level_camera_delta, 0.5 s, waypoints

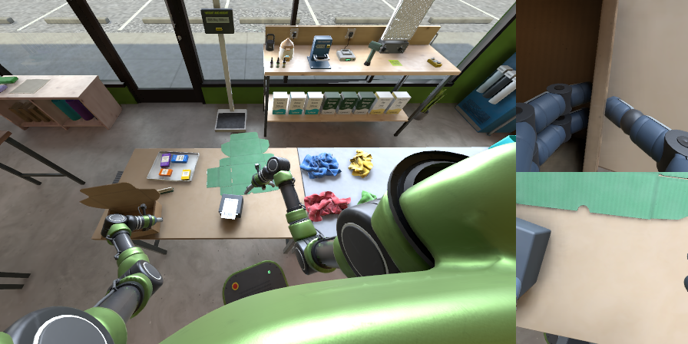R 10 820 429, -4 98 17, 94 -2 34, 126, tips 0 -75 146, 12 74 147, -12 74 147. L -552 940 291, -16 94 32, 97 9 22, 5, tips 0 9 145, 12 -13 146, -12 -13 146. Base. Head -20 57. Camera 1801, 0 84 54, 100 0 0

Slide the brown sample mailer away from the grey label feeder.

R500500500 L489500497500500500495t500490495i500508497m500507497
